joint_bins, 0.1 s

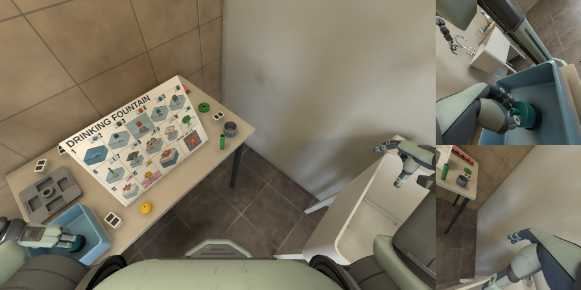R joints 144 11 -75 128 -66 -3 -47, 341 -445 260, 0 0 -100, 100 0 0, 81, tips 13 -11 103, 20 89 104, 5 90 105, -8 34 56. L joints 144 56 -58 105 -26 -46 -152, 181 462 71, 2 0 -100, 0 100 0, 20, tips 13 -23 104, 20 -55 105, 5 -56 105, -8 -34 56. Torso joints 781. Base. Head 0 57. Camera 122 1 701, 54 0 -84, 0 -100 0

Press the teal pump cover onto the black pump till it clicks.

128 128 128 128 128 128 128 255 128 128 128 128 128 128 128 128 128 128 128 128 126 130 130 127 129 130 128 65 128 128 128 128 128 128 128 128 128 128 128 128 128 128 128 128 128 128
